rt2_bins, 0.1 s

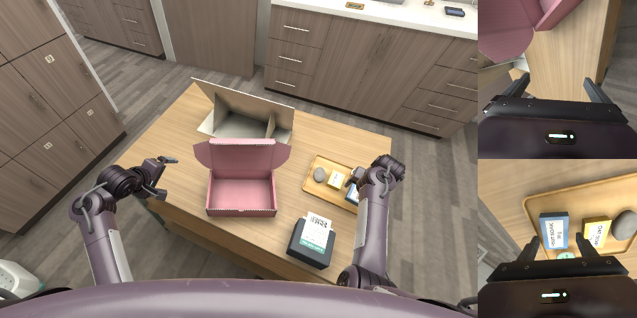R 504 -436 846, 18 -11 -98, 54 84 0, 74. L 487 257 947, 56 -20 -80, -65 49 -58, 110. Base. Camera 128 1 1563, 58 2 -82, 3 -100 0

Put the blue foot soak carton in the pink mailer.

0 128 128 123 128 128 128 84 128 128 128 128 128 128 1 128 128 128
